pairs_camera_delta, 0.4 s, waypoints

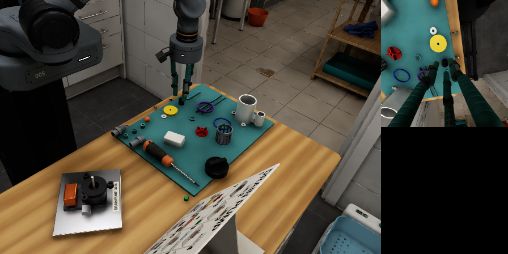R -28 -114 1070, -8 75 65, -98 -20 10, 31. Base. Camera 672, 8 -75 -65

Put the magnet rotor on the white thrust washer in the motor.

position x=-1 y=+16 z=+16 rotation rx=+0.1 ry=+0.0 rz=-0.1 | base forward=+0 left=+0 turn_left=+0.0
